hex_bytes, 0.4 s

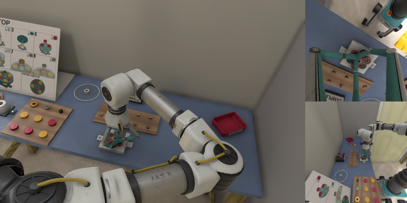R -72 767 526, 0 100 0, -98 0 21, 0, tips 0 -4 165, 4 2 166, -4 2 166. Base. Camera 1573, 6 70 71, 100 -8 0

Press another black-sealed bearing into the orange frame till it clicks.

80896E835800800800D6B80080080080080080080E7FC7F9804800800
